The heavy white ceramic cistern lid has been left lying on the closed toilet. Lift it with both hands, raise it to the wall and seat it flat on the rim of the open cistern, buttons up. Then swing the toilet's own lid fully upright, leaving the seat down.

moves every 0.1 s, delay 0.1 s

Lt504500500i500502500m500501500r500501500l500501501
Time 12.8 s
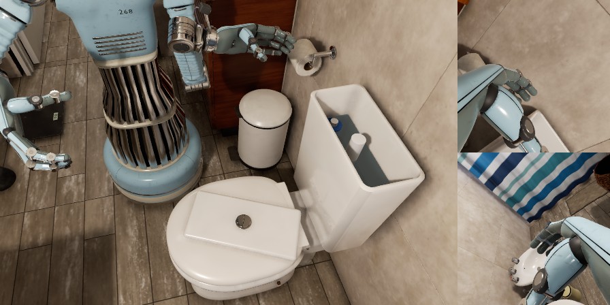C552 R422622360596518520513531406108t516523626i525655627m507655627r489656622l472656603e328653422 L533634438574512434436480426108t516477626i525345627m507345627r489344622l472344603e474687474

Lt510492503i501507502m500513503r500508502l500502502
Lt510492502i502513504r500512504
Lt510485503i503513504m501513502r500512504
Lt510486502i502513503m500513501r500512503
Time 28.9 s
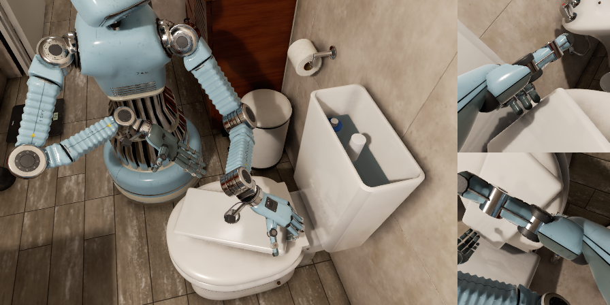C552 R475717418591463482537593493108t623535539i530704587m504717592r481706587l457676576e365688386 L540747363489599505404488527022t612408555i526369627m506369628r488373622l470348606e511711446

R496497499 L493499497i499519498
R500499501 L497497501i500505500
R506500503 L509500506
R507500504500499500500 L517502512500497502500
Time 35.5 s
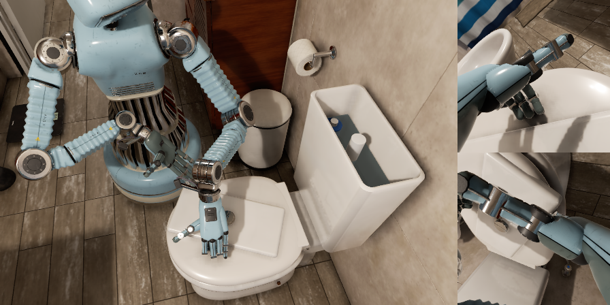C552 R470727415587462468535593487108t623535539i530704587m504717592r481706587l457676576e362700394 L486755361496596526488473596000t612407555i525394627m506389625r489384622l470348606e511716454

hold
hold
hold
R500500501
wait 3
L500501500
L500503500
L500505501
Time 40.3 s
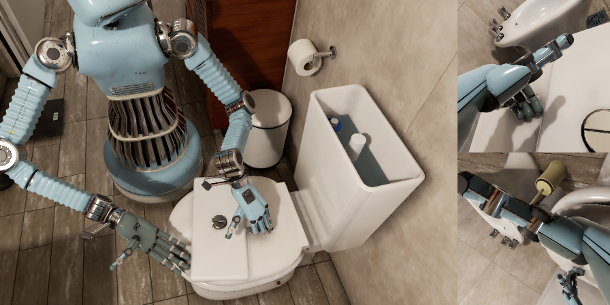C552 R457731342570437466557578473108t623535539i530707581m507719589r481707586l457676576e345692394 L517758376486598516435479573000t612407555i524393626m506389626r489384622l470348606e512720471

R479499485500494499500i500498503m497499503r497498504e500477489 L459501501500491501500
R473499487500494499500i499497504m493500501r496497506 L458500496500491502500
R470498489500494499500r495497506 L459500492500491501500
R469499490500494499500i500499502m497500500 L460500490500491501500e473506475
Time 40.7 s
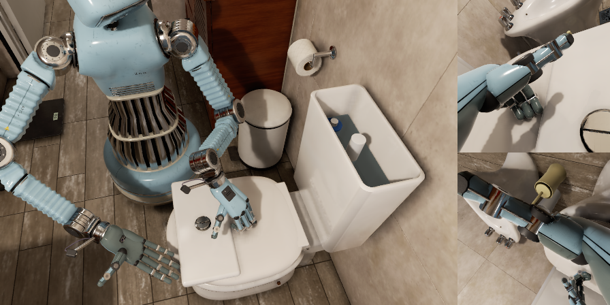C552 R448732335574438473558578479108t623535539i529705585m508718591r481706588l457676576e345682389 L502759378484598514424479562000t612407555i524393626m506389626r489384622l470348606e502725466

R470499490500494499500r497498503 L462500491499491501500e474504477
R477499492500495498500r498502495 L468500493499493501500
R484499495500497498500r501503494 L476500495500495501500
Rr502503494
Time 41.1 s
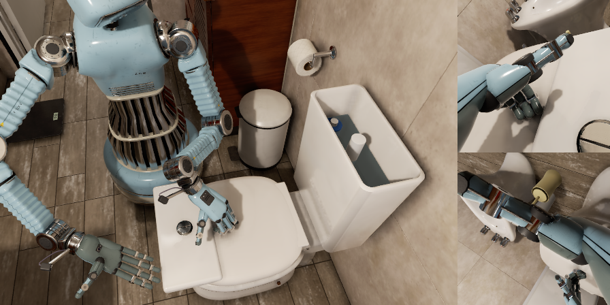C552 R434732330576438479560579483108t623535539i529704587m505718591r479705590l457676576e344676388 L488759374483598511416480550000t612407555i524395626m506389625r489384622l470348606e491727457

R499500500r504502495 L494500498
R502500501r504501497 L497500499
Rr502499500
Rr499498505
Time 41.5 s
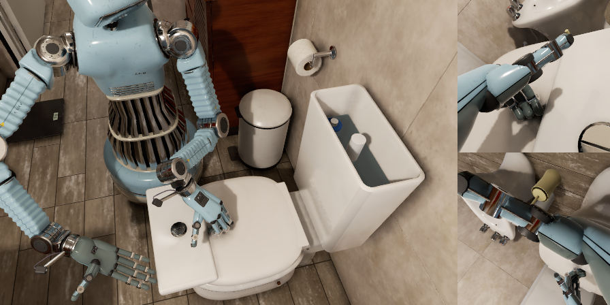C552 R433732330575438480560578484108t623535539i529704587m505718591r483708583l457676576e344676388 L485759373483598511415480548000t612407555i524397626m506389625r489384622l470348606e489727455

R499498500m498500500r496497506 L499498500
R494490499r493497506 L501492500i500501500
R489481500500499499500r492497506 L502485499i500502499
R485480512503498497500m501500500r497499503 L502478494499501500500
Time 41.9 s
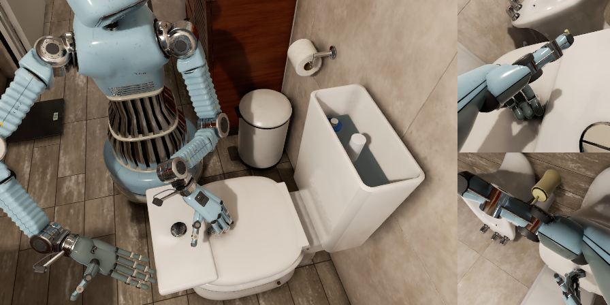C552 R432730330575438480560578484108t623535539i529704587m504718591r480706588l457676576e343675388 L485758373482598511415479549000t612407555i524397626m506389625r489384622l470348606e489727455

R483486527507498495500m501500500r502500499 L501477486498503499500i500501500
R486497537511497493500r504503495 L496484476497507497500
R491506543514496491500r503502495 L491495470497510496500
R494510546515495490500r502501499 L490500467496511496500
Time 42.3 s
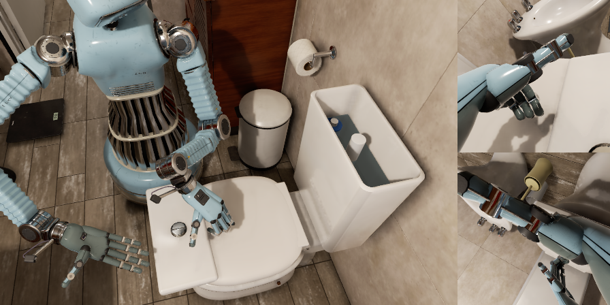C552 R425724339572435475566575494108t623535539i529704587m504718591r478706589l457676576e334669391 L485749367485598509417483554000t612407555i524399625m506389625r489384622l470348606e490724449

R495510547515495490500r501499501 L490500466495511496500e501492485
R495510547515495490500 L489500466495511496500e502491486
R494510546515496490500 L489500467495511497500
R494509546514496490500 L490500467495512497500
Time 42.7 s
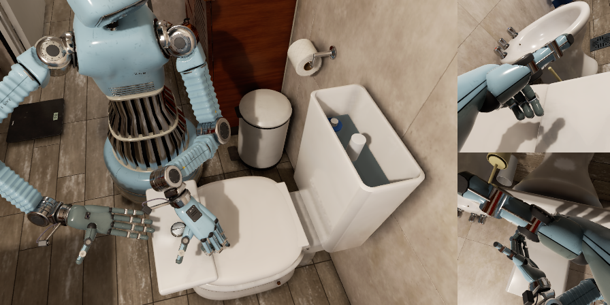C552 R422729359564432464576564516108t623535539i529704587m504718591r480706588l457676576e329673396 L481749352493600505427491567000t612407555i524399625m506389625r489384622l470348606e490721442

R495509547514495490500 L490501467494512496500
R495509547515495490500e499515506 L490500466494511496500
R495509546515495490500 L490501467495511497500
R495509545514495490500 L490505468495511497500
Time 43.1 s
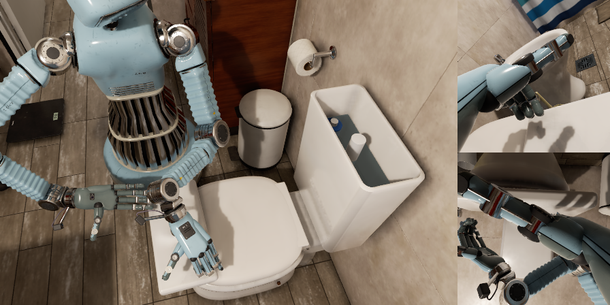C552 R419733379557434451582546533108t623535539i529704587m504718591r480706587l457676576e327679399 L477750337499600500439500579000t612407555i524399625m506389625r489384622l470348606e488717435

R496510545514495491500 L490511471495510497500
R500518541512496492500 L492521480496506498500
R506527535509497494500 L496530490
R513536522505499497500 L498535498
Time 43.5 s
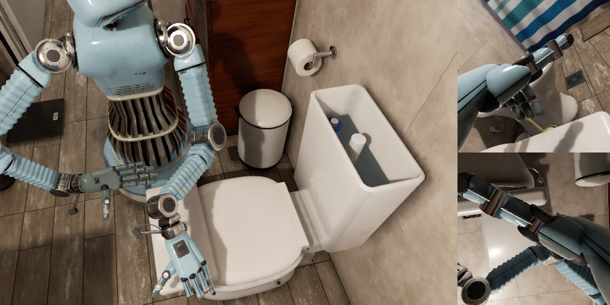C552 R417739398551438441585526547108t623535539i529704587m504718591r480706587l457676576e327689404 L474755324503600494450506587000t612407555i524399625m506389625r489384622l470348606e485714430

R519540510501500499500 L498535503
R516535501 L498529506e496504504
R510524497 L498519506
R505512497 L500509504
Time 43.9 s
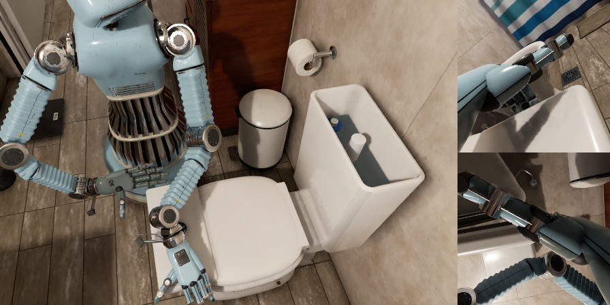C552 R424755404550438439585521549108t623535539i529704587m504718591r480706587l457676576e338705408 L473769325503600493451507587000t612407555i524399625m506389625r489384622l470348606e482716431

hold
hold
R499500500
hold
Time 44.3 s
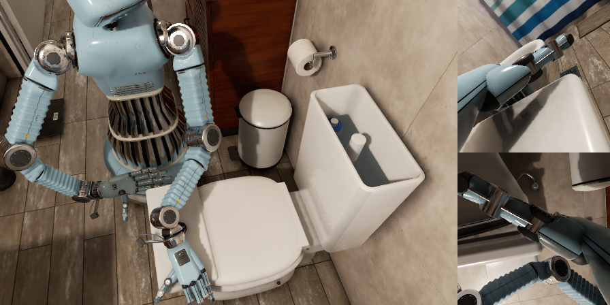C552 R425758403550439439585521549108t623535539i529704587m504718591r480706587l457676576e340708409 L473771326503600493451507587000t612407555i524399625m506389625r489384622l470348606e481716432

R500500500 Li500501501m501504501r499504500
Li501497502m501502502r499501500
Li501496502m500500502r499499500
Li501496501m500498501r500497500
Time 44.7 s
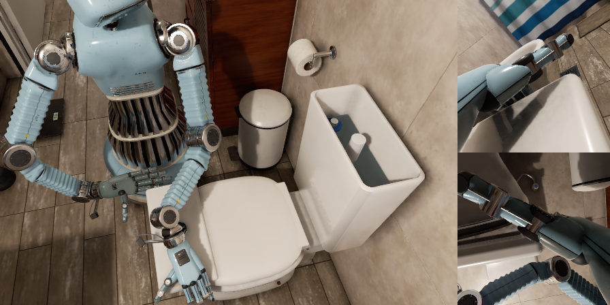C552 R425758403550439439585521549108t623535539i529704587m504718591r480706587l457676576e340708409 L473771326503600493451507587000t612407555i524399627m507391626r489386622l470348606e481716432

hold
Li500499500
Li500499500
L500500500
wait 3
Le505497497
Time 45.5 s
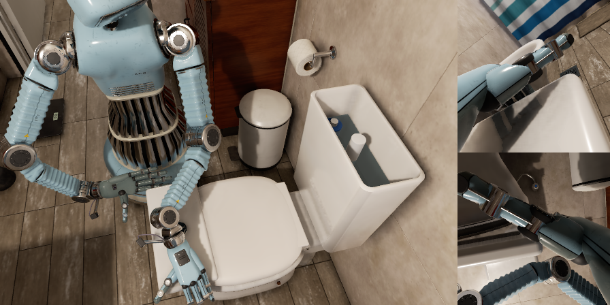C552 R425758403550439439585521549108t623535539i529704587m504718591r480706587l457676576e340707409 L473772325503600493451507587000t612407555i525394628m506390627r489384622l470348606e481716432

L500499500e514490492
Le518484488
Le517481486
Le516480485
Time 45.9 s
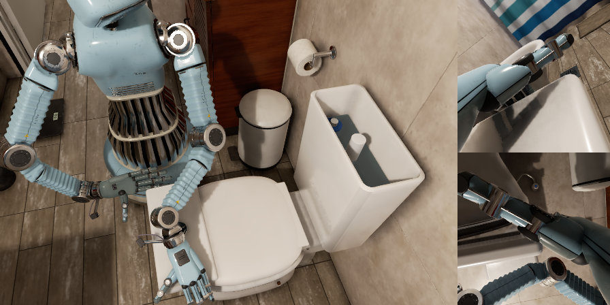C552 R425758403550439439585521549108t623535539i529704587m504718591r480706587l457676576e340707409 L473771325503600493451508587000t612407555i525394628m506390627r489384622l470348606e486713429

Le514479485
Le511478485
Le508477484
L500499500e506476484
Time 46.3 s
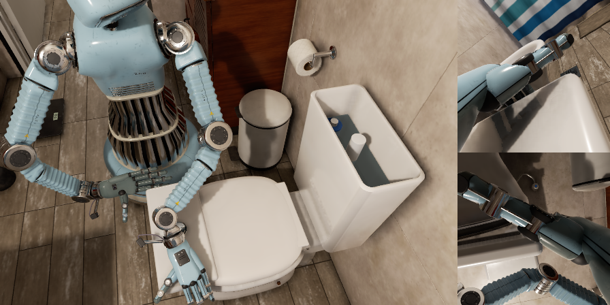C552 R425758403550439439585521549108t623535539i529704587m504718591r480706587l457676576e340708409 L473772325503600493451508587000t612407555i525394628m506390627r489384622l470348606e492704422

Le503476484
Le500476485
Le498476485
Le496476485
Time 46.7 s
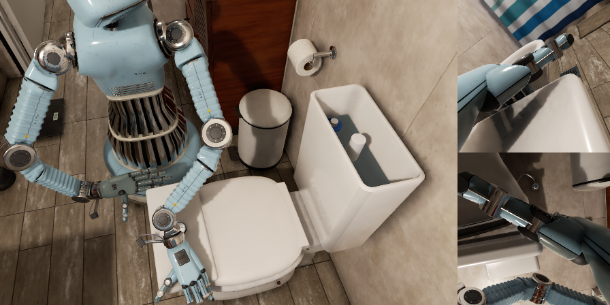C552 R425758403550439439585521548108t623535539i529704587m504718591r480706587l457676576e340708409 L472772326503600493451508587000t612407555i525394628m506390627r489384622l470348606e493693416

Le493476485
Le490476486
Le488477487
Le489483490
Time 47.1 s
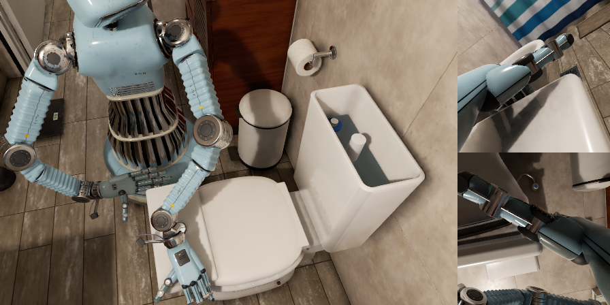C552 R425758403550439439585521548108t623535539i529704587m504718591r480706587l457676576e340708409 L473772326503600493451508587000t612407555i525394628m506390627r489384622l470348606e491683409

hold
L500499500
hold
hold
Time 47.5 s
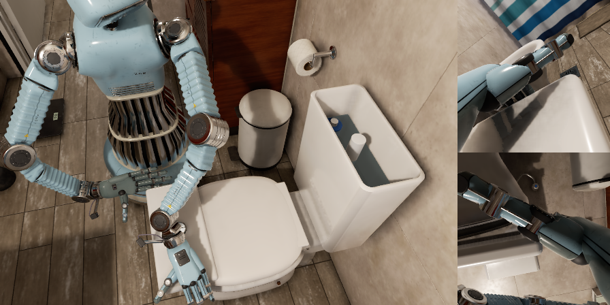C552 R425758403550439439585521549108t623535539i529704587m504718591r480706587l457676576e340708409 L473772326503600493451507587000t612407555i525394628m506390627r489384622l470348606e488679407

R501499494 L499499505
R501499488 L498498510
R502499487 L498498511500501499500
R502499487 L499499510
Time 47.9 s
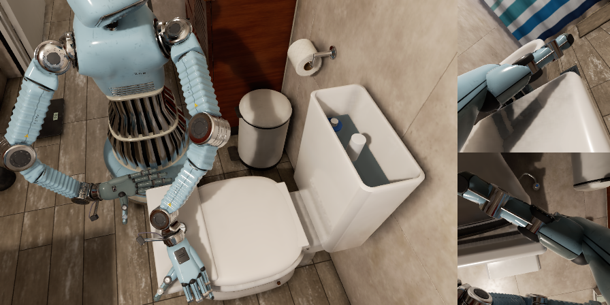C552 R425758400550439439585521549108t623535539i529704587m504718591r480706587l457676576e340707408 L472771328503600493451507587000t612407555i525394628m506390627r489384622l470348606e489678407

R502499487 L499499511
R502498488500501501500 L498500512501500500500
R501496492 L497498508r500501500
R500493496m503498504 L498494504
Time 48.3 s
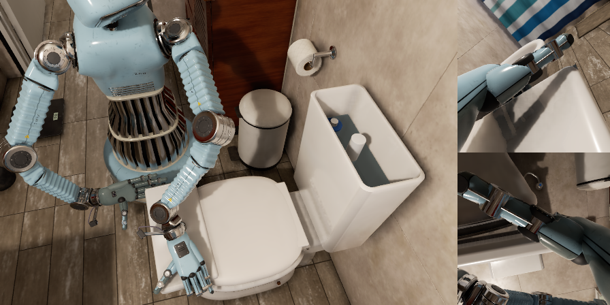C552 R426757395551440439584522549108t623535539i529704587m501720587r480706587l457676576e341706406 L472771332504600494452507588000t612407555i525394628m506390627r489381622l470346605e492677407

R500488498m507494510 L499489502r500504500e501490498
R501483498m509492513 L499483501r500507499e502486497
R501480498i496499502m509492514 L498480501i499501499r500509498
R502478497i490498505m506492514e496489494 L499478501r500509498
